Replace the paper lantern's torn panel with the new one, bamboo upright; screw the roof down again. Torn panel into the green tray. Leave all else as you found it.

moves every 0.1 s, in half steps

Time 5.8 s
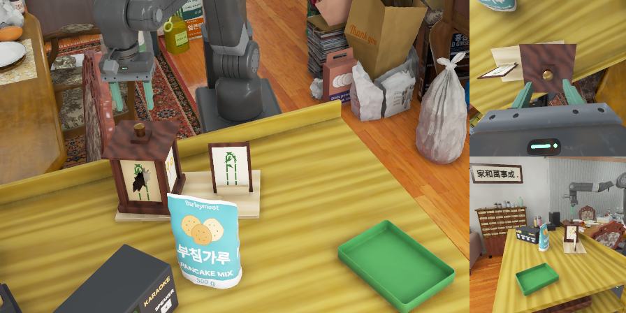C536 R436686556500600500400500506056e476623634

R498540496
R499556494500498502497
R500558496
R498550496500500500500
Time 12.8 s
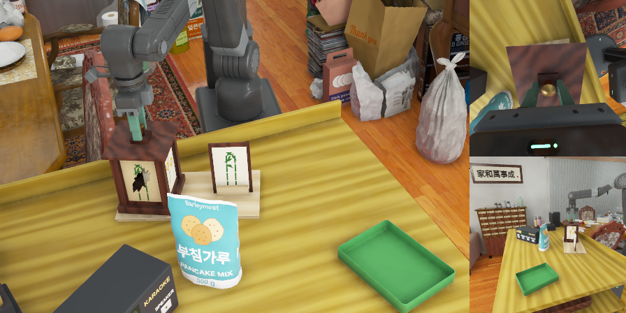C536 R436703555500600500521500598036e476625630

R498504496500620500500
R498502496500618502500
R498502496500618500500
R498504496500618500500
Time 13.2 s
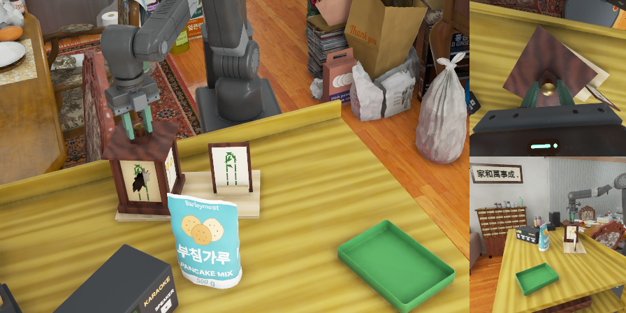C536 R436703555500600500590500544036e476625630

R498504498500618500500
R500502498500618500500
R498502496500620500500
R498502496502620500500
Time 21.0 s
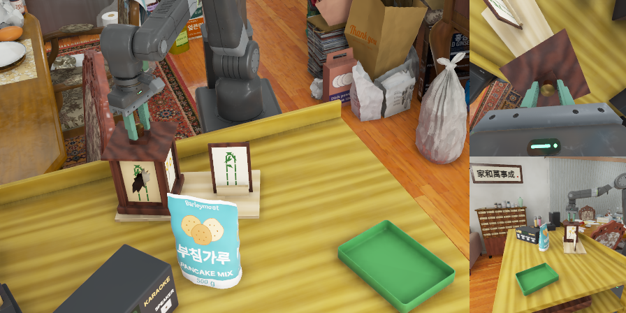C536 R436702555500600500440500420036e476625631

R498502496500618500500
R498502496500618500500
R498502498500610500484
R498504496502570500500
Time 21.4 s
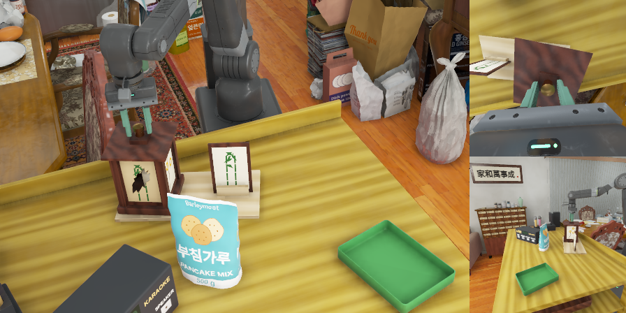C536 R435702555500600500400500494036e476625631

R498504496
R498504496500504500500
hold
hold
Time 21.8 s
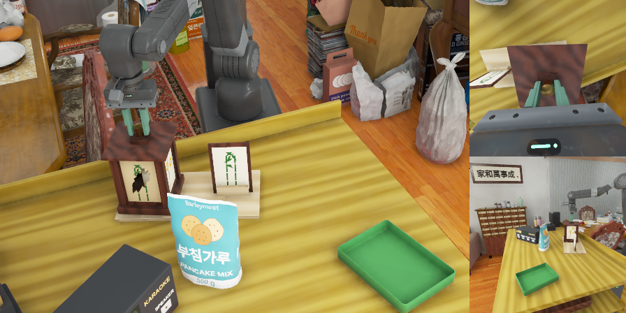C536 R435702555500600500400500506025e475625630

hold
R498506498500500500494
hold
R498508498
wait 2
R498508496500450500500
R497508494500400500500
R495508494500382500500
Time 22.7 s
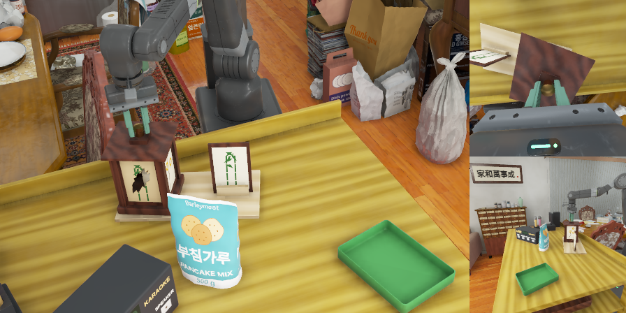C536 R435702555500600501408500460025e475625630

R495508494500380500500
R495508494500380498500
R495508494500380498500
R495508494500380498500
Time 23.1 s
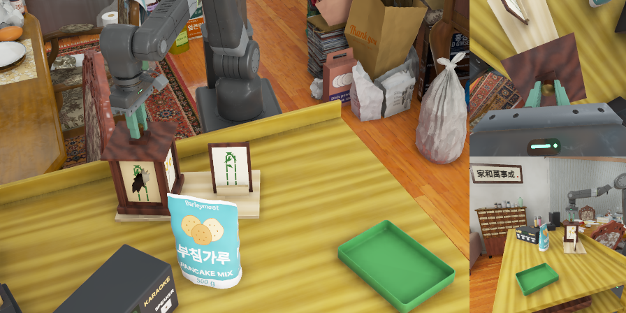C536 R435702555500600500473500404025e475625630

R495508494500380500500
R495508494500380500500
R495508494500380500500
R495508494500380498500
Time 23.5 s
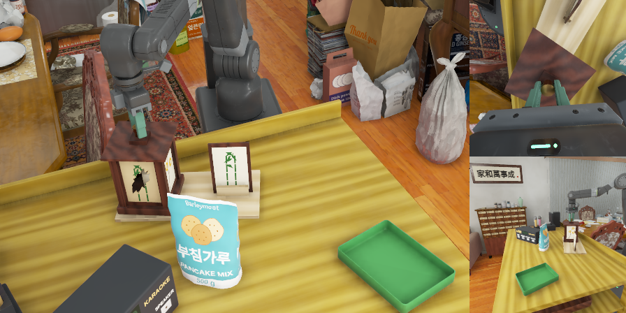C536 R436702555500600500558500419025e476625630

R495508494500380498500
R495508494500380500500
R496508496500380500500
R496508496500380500500
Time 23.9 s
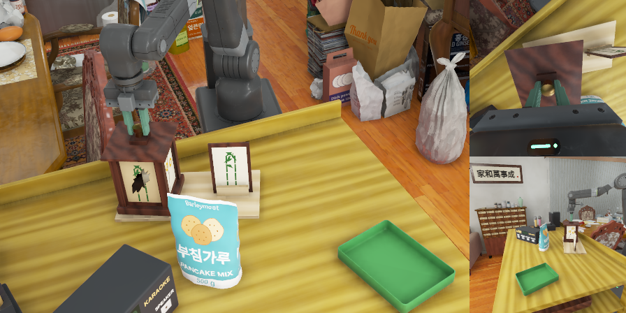C536 R435702555500600500600500494025e475625630

R495508494500380500500
R497508494502380500500
R497508494502380500500
R498508496500380500500
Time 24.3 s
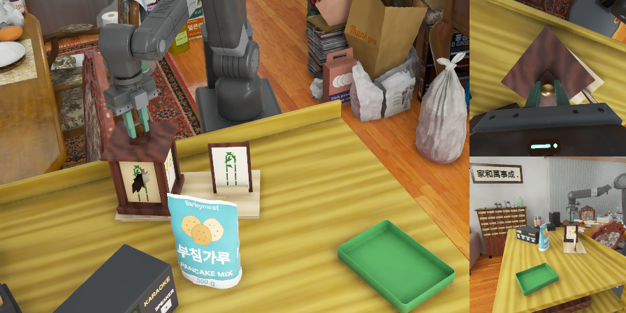C536 R435702554500600500567500574025e475625630

R498508496500380500500
R497508494500380500500
R497508494502378500500
R497508494500378500500
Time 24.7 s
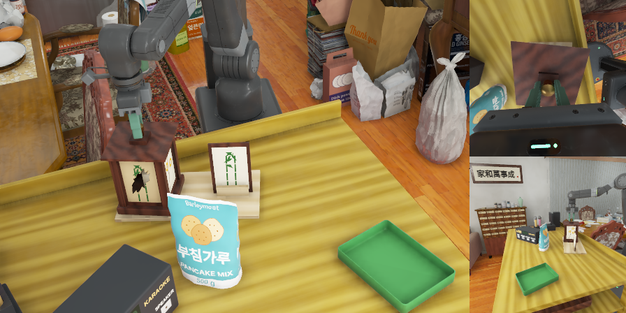C536 R435702554500600500484500599025e475625630

R498508496500380500500
R498508496500380500500
R498508496500388500500
R498508496500430500500
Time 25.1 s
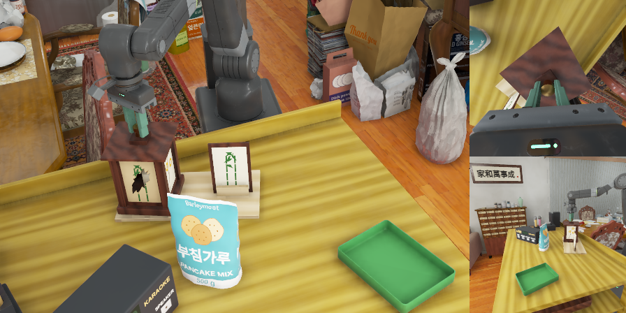C536 R435702554500600500417500556025e475625630

R498508496500474500500
hold
hold
R498508496500500500511
hold
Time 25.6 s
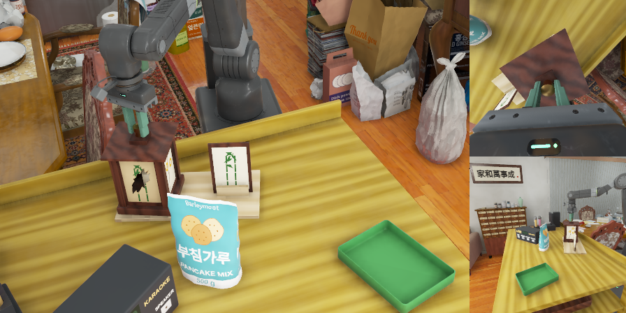C536 R435702554500600500415500552025e475625630

hold
hold
R498504498500508500500
R498502498500548502500
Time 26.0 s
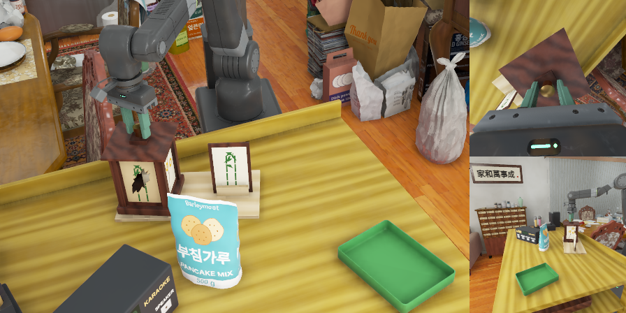C536 R435703554500600500418500558036e475625630

R498502496500592502500
R500502496500614500500
R498502496500618500500
R498502496500620500500
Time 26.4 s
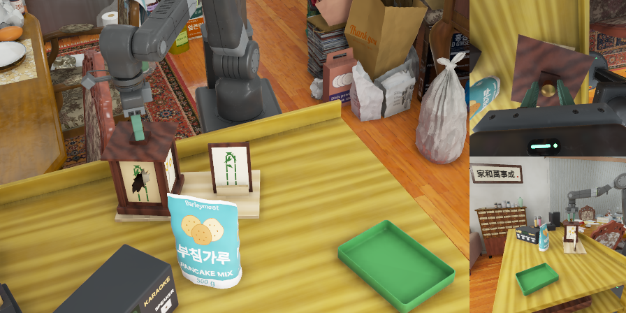C536 R435703554500600500489500599036e475625630

R498504496500620500500
R498504498500618500500
R498502498500618500500
R498502496500618500500
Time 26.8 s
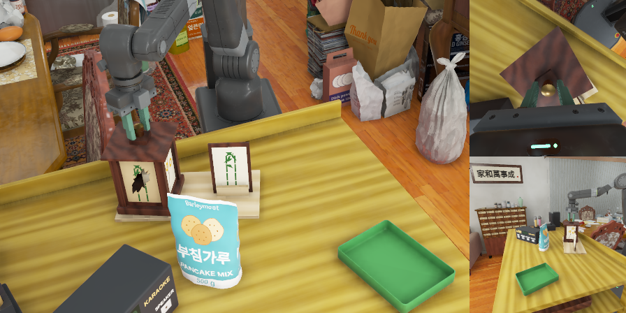C536 R435702554500600500570500571036e475625630

R498502496500618500500
R498504496502618500500
R500502498502620500500
R500504496500620500500
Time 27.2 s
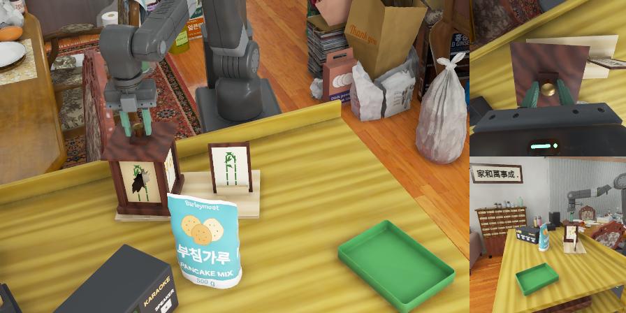C536 R435702554500600501599500489036e475625630

R498502496500618500500
R498502496500618500500
R498502496500618500500
R498504498500618500500
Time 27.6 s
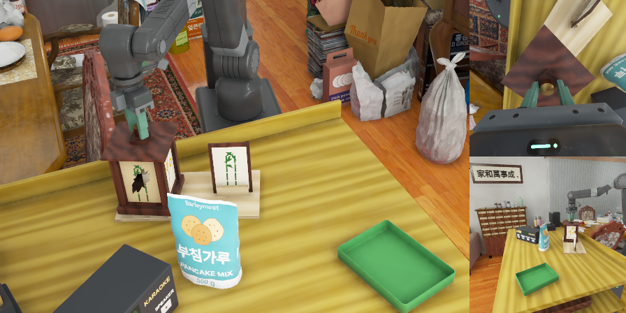C536 R435702554500600500555500416036e475625630

R498504498500618500500
R498502496500620500500
R498502496500620500500
R498504496500618500500
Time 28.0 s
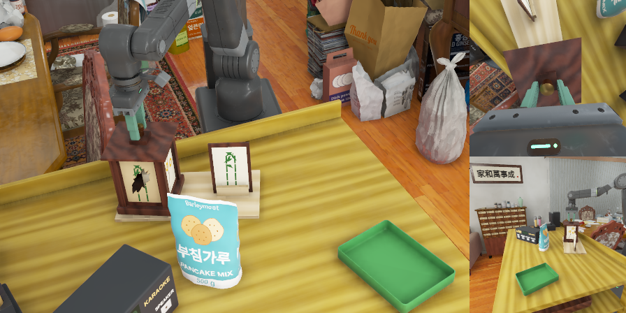C536 R435702554500600500469500405036e475625630

R498502496500618500500
R498502496500618500500
R498502498500618502500
R498502498502618500500
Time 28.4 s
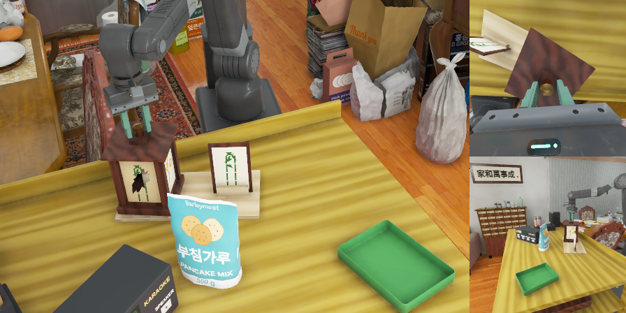C536 R435702554500600500411500454036e475625630

R500502496500610500484
R498504496500570500500
R500504496500526500500
R498504496
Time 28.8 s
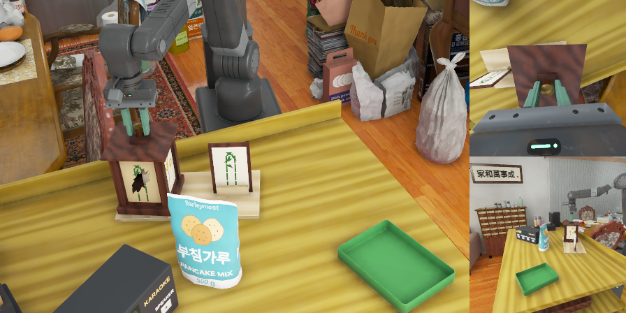C536 R435702554500600500400500506026e475625630

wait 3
R498506496500500500494
hold
R498508496
hold
hold
R496508496500450500500
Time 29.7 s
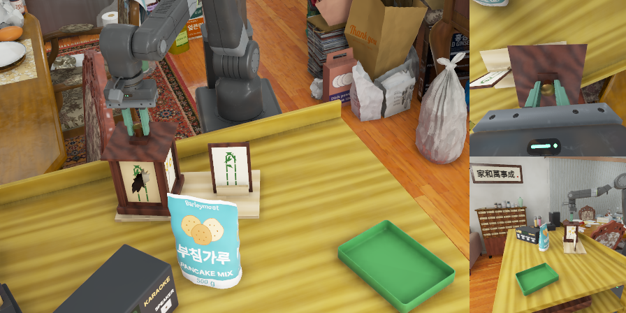C536 R435702554500600500400500502025e475625630

R495508494500400500500
R495508494500382500500
R495508494500380500500
R495508494500380500500
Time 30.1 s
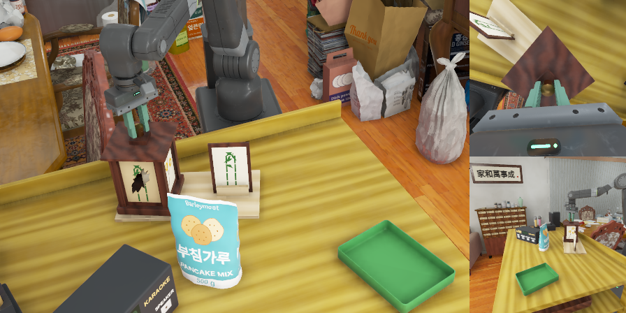C536 R435702554500600500434500425025e475625630

R495508494500380500500
R495508494500380500500
R495508494500380500500
R495508494500380500500
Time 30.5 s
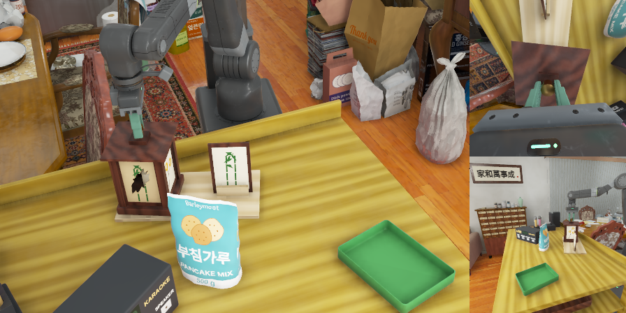C536 R435702554500600500517500401025e475625630

R495508494500380500500
R495508494500380500500
R495508494500380500500
R495508494500380500500
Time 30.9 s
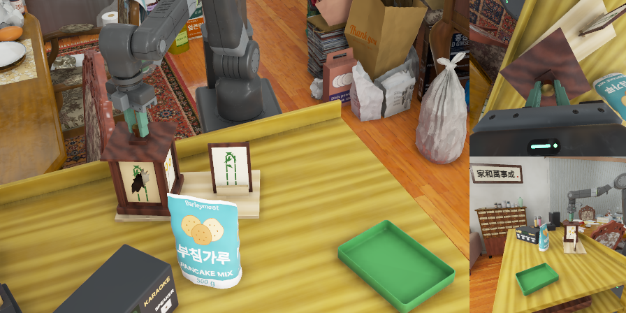C536 R435702554500600500587500451025e475625630

R497508494500380500500
R497508494500380500500
R497508494500378500500
R497508494500378500500
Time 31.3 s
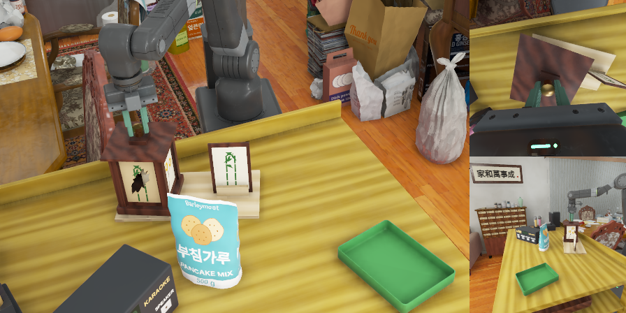C536 R435702554500600500592500538025e475625630

R497508494500380500500
R497508494500380500500
R497508494500380500500
R499508494500380500500
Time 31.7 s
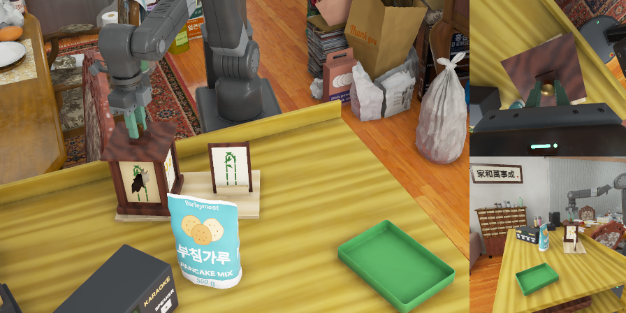C536 R435702554500600500529500596025e475625630

R499508494500380500500
R499508494500380498500
R499508494500380498500
R499508494500380500500
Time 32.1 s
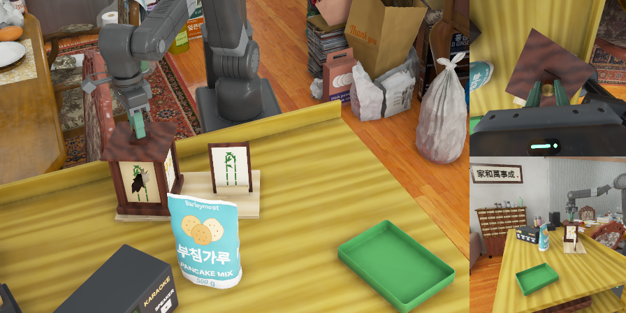C536 R435702554500600500444500583025e475625630

R499506494500388500500
R500506496500428498500
hold
R498506496500494500500
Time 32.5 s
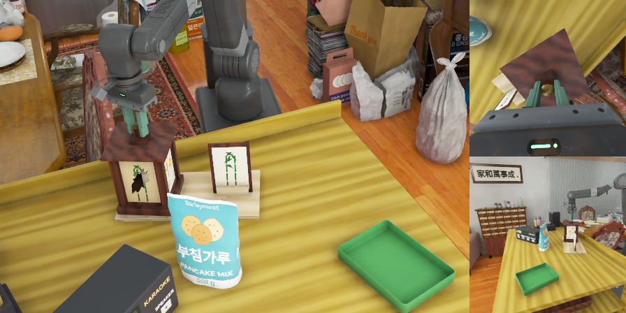C536 R435702554500600500415500552025e475625630

hold
hold
R498502496500500500507
R500498496
R500494496
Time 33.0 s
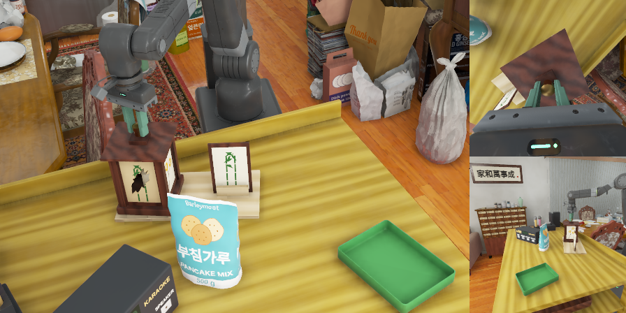C536 R435702554500600500414500552025e475625630

R498492496
R498496496
R498500496
hold
hold
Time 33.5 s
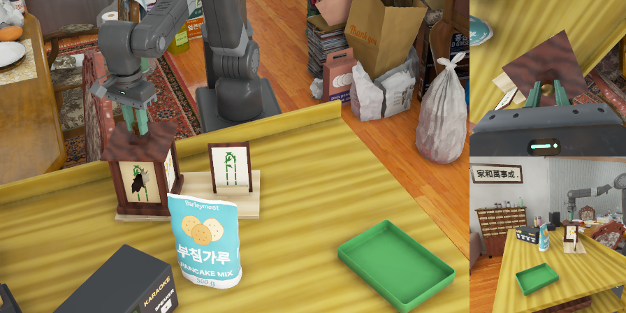C536 R435700554500600500414500551025e475625630

R498490496
R502476498
R513462507500506500500
R530458519500516500500
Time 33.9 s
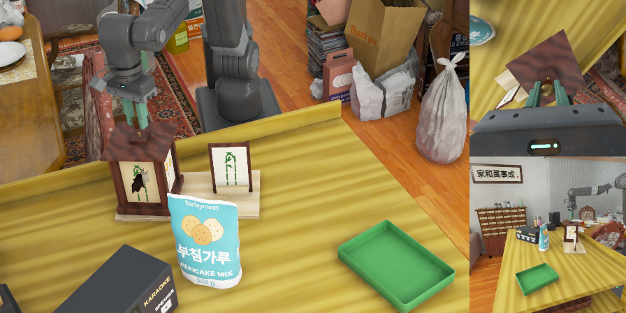C536 R436695555500600500415500553025e476624632

R554474535500526500500
R576494550502534500500
R586502557502540500500
R588502557500540498500
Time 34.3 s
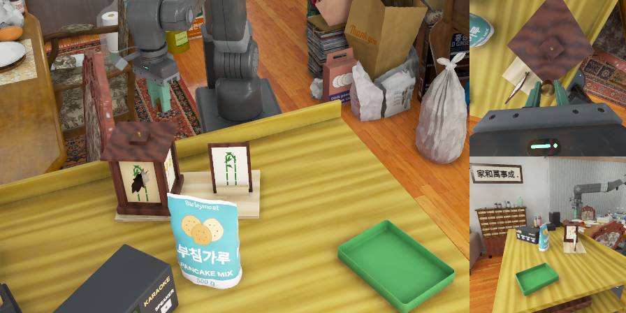C536 R449691564499600500428499569025e484619646

R586502555500540498500
R586504555502540500500
R586506555502542500500
R586510555500542498500
